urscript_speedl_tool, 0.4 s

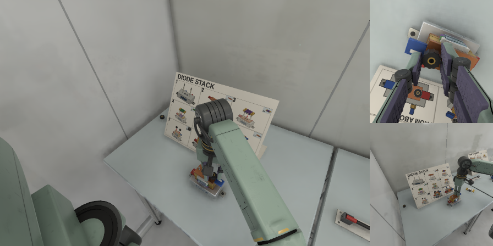R 34 514 309, 0 100 0, -96 0 29, 25. Base. Camera 612, -8 67 73, 99 11 0

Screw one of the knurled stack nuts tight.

speedl(in_tool([-0.001, 0.000, 0.000, 0.00, 0.00, 0.69]), a=5)
rq_move(225)
set_base([0.000, 0.000, 0.000])
